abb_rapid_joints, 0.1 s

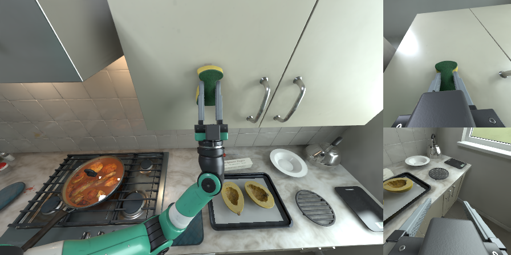R joints 0 13 98 0 -54 0, 535 -200 1112, 84 0 -54, 0 -100 0, 80. L joints -4 35 103 63 39 -111, 465 302 1590, 34 53 77, 84 -54 0, 30. Torso joints 562. Base. Head 55 41. Camera 248 69 1727, 43 62 -66, 82 -57 0
T_ROB_R: MoveAbsJ [0.0,12.6,98.4,0.0,-53.7,0.0], vmax, fine, tool0;
T_ROB_R: g_MoveTo 80.0;
T_ROB_L: MoveAbsJ [-4.0,35.1,103.1,62.6,38.8,-111.1], vmax, fine, tool0;
T_ROB_L: g_MoveTo 30.1;
Set_torso [562.4];
Set_base [0.0,0.0,0.0];
Set_head [55.3,41.3];

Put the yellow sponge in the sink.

T_ROB_R: MoveAbsJ [-0.1,12.6,98.5,-0.1,-53.8,0.1], vmax, fine, tool0;
T_ROB_L: MoveAbsJ [-3.8,34.7,102.5,62.5,39.4,-110.3], vmax, fine, tool0;
T_ROB_L: g_MoveTo 27.2;
Set_base [0.2,-0.1,0.0];
